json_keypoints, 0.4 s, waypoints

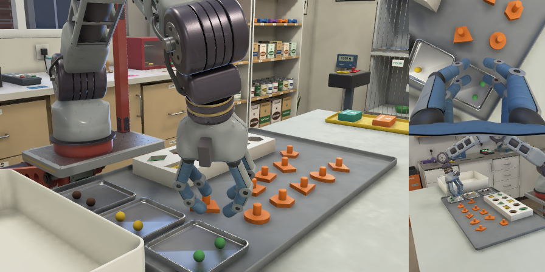R 917 -158 69, -17 31 -94, 87 49 0, 22, tips 18 -19 147, 18 19 146, -18 19 147, -18 -20 146. Base. Camera 1270 -583 318, -64 72 -27, 74 67 1
{"arm": {"points": [937.5, -194.9, 180.9, 898.6, -168.4, 68.6, 935.6, -147.8, 68.6], "thumb": [18.4, -19.1, 146.7], "index": [18.4, 19.3, 146.4], "middle": [-18.4, 19.4, 146.5], "ring": [-18.4, -19.6, 146.5]}, "base": [0.0, 0.0, 0.000]}

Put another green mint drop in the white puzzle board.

{"arm": {"points": [957.6, -209.7, 165.4, 919.2, -183.3, 52.8, 956.3, -162.8, 52.9], "thumb": [18.4, -18.5, 146.7], "index": [18.4, 19.4, 146.2], "middle": [-18.4, 18.5, 146.1], "ring": [-18.4, -19.1, 146.1]}, "base": [0.0, 0.1, 0.000]}
